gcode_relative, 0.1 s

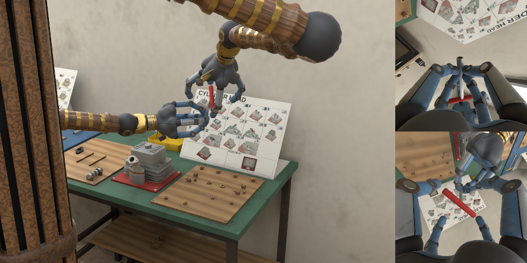R 605 39 338, 19 51 -84, 52 67 53, 129, tips 0 -75 179, 74 0 179, 0 74 179, -74 0 179. L 622 99 242, 90 -43 0, 42 89 -17, 10, tips 0 15 176, 14 -4 177, 2 -15 177, -12 3 176. Base. Camera -438 -1083 807, 61 70 -36, 75 -66 0

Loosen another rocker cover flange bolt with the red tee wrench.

T1 G91 G1 X0.4 Y-0.5 Z-0.4 A0.0 B0.0 C0.0 S127.6
T1 M100 (thumb) 0.0 2.3 0.0
T1 M100 (index) -2.6 0.0 0.0
T1 M100 (middle) 0.0 -2.7 0.0
T1 M100 (ring) 2.0 0.0 0.0
T2 G91 G1 X0.0 Y0.0 Z0.0 A0.0 B0.0 C0.0 S0.0
T2 M100 (middle) -0.2 1.0 -1.0
